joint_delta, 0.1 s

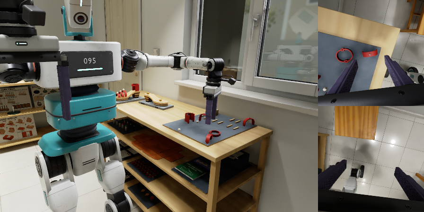R joints 128 49 -109 93 -65 99 -138, 459 -277 319, 0 0 -100, 0 -100 0, 128. L joints 56 85 -55 102 -93 92 35, 386 481 129, 0 0 -100, 31 -95 0, 72. Torso joints 370. Base. Camera 934 -361 472, -71 65 -28, 67 74 1

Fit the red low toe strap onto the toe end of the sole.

R500499500500500500500500 L489501494499497484498500 B500500500
